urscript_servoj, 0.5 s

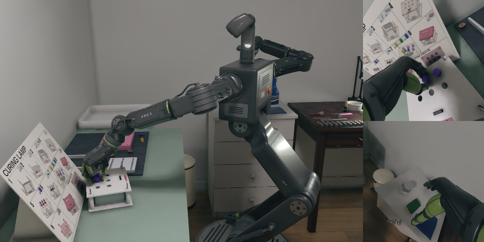R joints 85 130 -64 125 82 -76 39, 219 -565 259, 2 -1 -100, 74 -67 2, 96, tips 15 -12 123, 21 106 124, 4 106 125, -13 107 122, -28 104 102. L joints 54 104 -76 92 69 -39 49, 344 675 80, 1 0 -100, -72 -69 -1, 16, tips 14 -29 124, 24 -61 126, 6 -61 125, -10 -43 56, -22 -42 51. Torso joints 380. Base. Camera -467 1522 661, 45 -84 -31, -88 -47 -2
servoj([1.4841, 2.2694, -1.1111, 2.1737, 1.4360, -1.3317, 0.6794]) # right
rq_move(0) # right
set_thumb([0.015, -0.012, 0.123]) # right
set_index([0.021, 0.106, 0.124]) # right
set_middle([0.004, 0.106, 0.125]) # right
set_ring([-0.013, 0.107, 0.122]) # right
set_little([-0.028, 0.104, 0.102]) # right
servoj([0.9395, 1.8207, -1.3234, 1.5992, 1.2087, -0.6794, 0.8473]) # left
rq_move(212) # left
set_thumb([0.014, -0.029, 0.124]) # left
set_index([0.024, -0.061, 0.126]) # left
set_middle([0.006, -0.061, 0.125]) # left
set_ring([-0.010, -0.043, 0.056]) # left
set_little([-0.022, -0.042, 0.051]) # left
set_torso([0.380])
set_base([0.000, 0.000, 0.0000])

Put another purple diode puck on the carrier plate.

servoj([0.9387, 1.8187, -1.3250, 1.5978, 1.2078, -0.6781, 0.8484]) # left
rq_move(185) # left
set_thumb([0.014, -0.025, 0.124]) # left
set_index([0.024, -0.066, 0.126]) # left
set_middle([0.006, -0.065, 0.125]) # left
set_little([-0.021, -0.041, 0.051]) # left
set_base([0.000, 0.000, 0.0001])
